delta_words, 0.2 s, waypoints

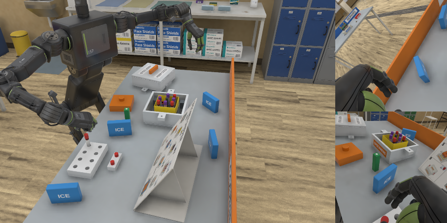R -376 717 930, -19 90 38, 90 0 44, 31, tips 15 24 124, 24 69 125, 6 70 126, -10 40 66, -21 39 59. L 144 569 1456, 0 100 0, -77 0 64, 30, tips 15 -24 125, 23 -69 126, 6 -69 125, -10 -40 66, -22 -39 59. Base. Camera 865, -1 57 82, 100 1 0

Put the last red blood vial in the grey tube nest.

R down 4 away 1 tipnear 6 ccw 6 tipright 3 open 1t500499500i500500500m500500500r500500500l500500500 L right 0 open 1t500500500m500500500l500500500 B500500500
